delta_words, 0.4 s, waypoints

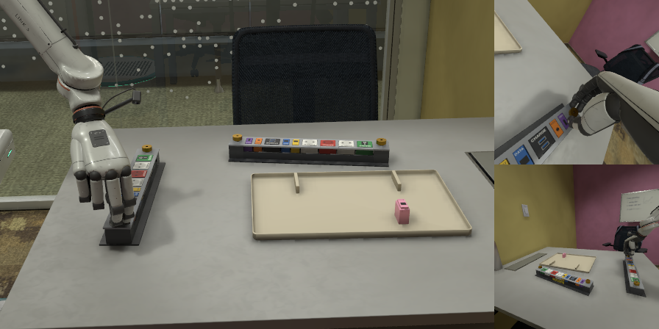R -282 674 1257, -1 100 0, 41 0 -91, 20, tips 21 46 177, 34 87 178, 9 86 178, -14 57 94, -30 55 85. Base. Camera 741, -1 41 91, 100 2 0

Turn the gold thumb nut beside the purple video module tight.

R up 1 cw 3 close 18t500510497i499496499m500496497r500500494l501501495 B500500500
